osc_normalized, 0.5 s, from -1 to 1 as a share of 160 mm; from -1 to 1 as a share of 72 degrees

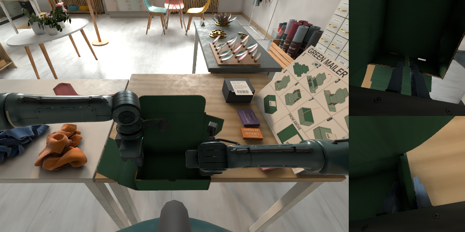R 433 -92 27, 52 -3 -86, 1 -100 4, 25. L 407 108 70, 1 0 -100, -100 0 -1, 15. Base. Head 0 43. Camera 111 0 528, 73 0 -68, 0 -100 0

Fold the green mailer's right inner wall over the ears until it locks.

[-0.003, -0.030, 0.012, 0.033, 0.000, -0.001, 0.84, 0.000, 0.000, 0.000, 0.000, 0.000, 0.000, 0.70, 0.000, 0.000, 0.000, 0.000, 0.000]
